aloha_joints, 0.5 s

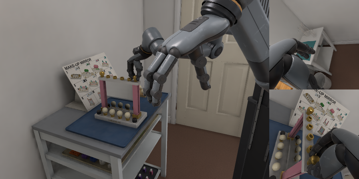R joints -19 22 -15 127 -21 -98 81, 383 -356 1032, 1 0 -100, 37 -93 0, 17, tips 16 30 123, 25 62 124, 6 65 125, -14 42 56. L joints 5 1 -12 140 -7 -109 10, 453 204 1198, 0 0 -100, -100 0 0, 96, tips 17 13 122, 29 -106 123, 6 -107 125, -18 -107 121. Torso joints 867. Camera 627 521 1346, -24 -89 -38, -96 28 -4
[0.095, 0.010, -0.210, 2.441, -0.126, -1.895, 0.167, 1.00, 0.017, 0.013, 0.122, 0.029, -0.106, 0.123, 0.006, -0.107, 0.125, -0.018, -0.107, 0.121, -0.339, 0.384, -0.253, 2.215, -0.366, -1.702, 1.418, 0.18, 0.016, 0.030, 0.123, 0.025, 0.062, 0.124, 0.006, 0.065, 0.125, -0.014, 0.042, 0.056, 0.867]

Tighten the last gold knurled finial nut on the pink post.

[0.096, 0.009, -0.206, 2.439, -0.122, -1.894, 0.165, 1.00, 0.017, 0.013, 0.122, 0.029, -0.106, 0.123, 0.006, -0.107, 0.125, -0.018, -0.107, 0.121, -0.315, 0.367, -0.261, 2.195, -0.386, -1.744, 1.442, 0.26, 0.016, 0.025, 0.123, 0.025, 0.066, 0.124, 0.006, 0.068, 0.125, -0.013, 0.042, 0.057, 0.867]
